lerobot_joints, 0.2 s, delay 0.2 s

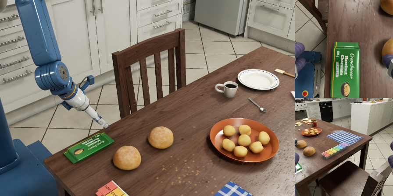R joints 131 63 103 68 -50 -74, 576 -308 320, 69 71 -15, 72 -70 4, 126, tips 0 -75 146, 12 74 147, -12 74 147. L joints 106 -22 74 150 49 43, 559 178 128, -5 52 -85, 100 -2 -7, 112, tips 0 65 145, 12 -64 147, -12 -64 146. Torso joints 830. Camera 1345 -288 795, -62 55 -56, 67 74 0
{"right_j1.pos": 130.7, "right_j2.pos": 62.9, "right_j3.pos": 103.2, "right_j4.pos": 67.9, "right_j5.pos": -50.2, "right_j6.pos": -73.8, "right_grip.pos": 100, "right_thumb_x.pos": 0.0, "right_thumb_y.pos": -74.9, "right_thumb_z.pos": 145.6, "right_index_x.pos": 11.5, "right_index_y.pos": 73.6, "right_index_z.pos": 146.7, "right_middle_x.pos": -11.5, "right_middle_y.pos": 73.6, "right_middle_z.pos": 146.7, "left_j1.pos": 105.9, "left_j2.pos": -22.5, "left_j3.pos": 74.0, "left_j4.pos": 149.8, "left_j5.pos": 48.7, "left_j6.pos": 42.5, "left_grip.pos": 89, "left_thumb_x.pos": 0.0, "left_thumb_y.pos": 64.9, "left_thumb_z.pos": 145.0, "left_index_x.pos": 11.5, "left_index_y.pos": -63.5, "left_index_z.pos": 146.9, "left_middle_x.pos": -11.5, "left_middle_y.pos": -64.1, "left_middle_z.pos": 146.4, "t1.pos": 830.0}

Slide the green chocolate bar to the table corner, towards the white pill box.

{"done": true}
